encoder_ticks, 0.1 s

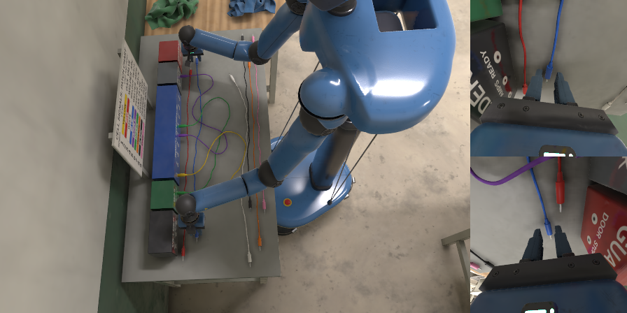R joints 21 17 81 -11 -94 69, 511 -425 887, -1 -21 -98, 100 0 0, 27. L joints 19 16 83 -11 -94 69, 511 407 885, 1 21 -98, -100 3 0, 27. Torso joints 771. Base. Camera 276 700 2343, 4 -38 -92, -100 4 -6
2282,2243,2965,1918,983,2828,27,2259,2225,2988,1919,981,2828,27,771,0,0,2048

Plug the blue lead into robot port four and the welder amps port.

2282,2242,2934,1918,1015,2834,27,2258,2222,2960,1918,1014,2836,27,771,0,0,2048
